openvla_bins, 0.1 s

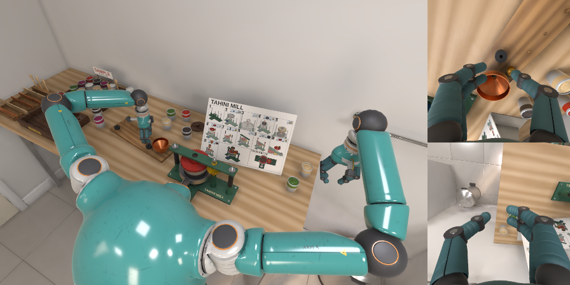R 389 117 762, -2 70 71, -95 -24 20, 27, tips 0 -23 146, 12 21 146, -12 22 147. L -325 -28 1175, -2 70 72, 3 -72 70, 42, tips 0 30 146, 12 -29 147, -12 -28 147. Base. Camera 926, 3 -70 -71

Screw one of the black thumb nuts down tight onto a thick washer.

128 128 128 128 128 128 55 128 128 128 128 128 128 128 128 128 125 129 132 127 126 125 85 128 128 128 128 128 128 128 128 128 128 128 128
